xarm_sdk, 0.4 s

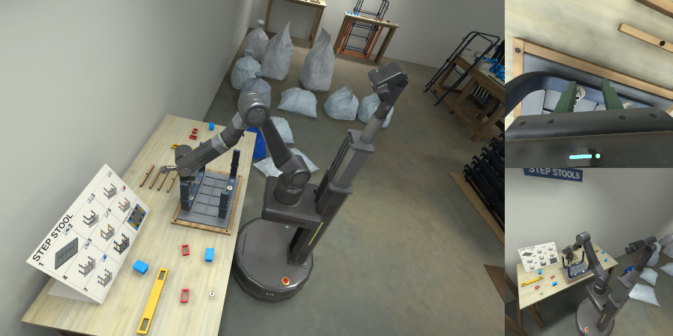R 561 126 76, -1 0 -100, 40 -91 0, 40. Base. Camera 296 918 1047, -2 -73 -68, -98 -12 16
arm.set_servo_cartesian([561.4, 126.1, 75.7, -180.0, 0.4, 23.8])
arm.set_gripper_position(310)
base.move(0.0, 0.0, 0.0)

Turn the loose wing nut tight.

arm.set_servo_cartesian([536.2, 97.1, 76.2, -180.0, 0.1, 33.8])
arm.set_gripper_position(307)
base.move(0.0, 0.1, 0.0)
